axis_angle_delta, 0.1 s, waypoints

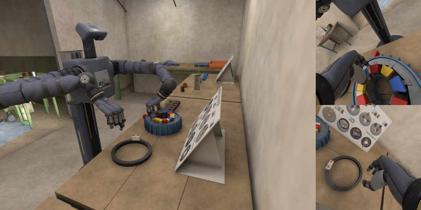R 450 -350 167, 0 0 -100, 100 0 0, 18, tips 15 23 124, 15 70 126, 7 44 74, -10 41 66, -21 39 59. L 477 -24 79, 0 0 -100, 95 32 0, 10, tips 15 -29 124, 15 -64 125, 7 -45 63, -10 -43 56, -22 -41 51. Base. Camera 861 -870 505, -36 86 -36, 93 37 -4

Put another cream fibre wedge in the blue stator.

right position: 0.0 0.0 0.0; rotation: 0.77 -0.04 -0.64 0.5; gripper: 1.9; thumb: 0.0 0.1 0.0; index: 0.0 -0.1 0.0; middle: 0.0 0.0 0.0; ring: 0.0 0.0 -0.2; little: 0.0 0.0 -0.1
left position: 0.0 0.0 0.0; rotation: 0.28 -0.76 0.59 0.1; gripper: 1.5; thumb: 0.0 0.3 0.0; index: 0.0 -0.4 0.0; middle: 0.0 0.0 0.0; ring: 0.0 0.0 0.0; little: 0.1 0.1 0.1
base: -0.1 0.0 0.0
